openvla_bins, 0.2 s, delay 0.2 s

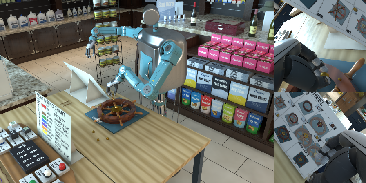R -408 -318 2186, 3 88 47, -51 41 -75, 32, tips 15 23 124, 21 71 126, 4 71 125. L -186 20 1860, 3 88 47, 100 -6 6, 7, tips 14 -35 124, 21 -57 126, 4 -56 125. Base. Camera 991, -3 -88 -47

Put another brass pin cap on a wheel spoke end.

128 128 128 128 128 128 86 128 128 128 128 128 128 128 128 128 128 129 128 128 128 128 0 128 128 128 128 128 128 128 128 128 128 128 128
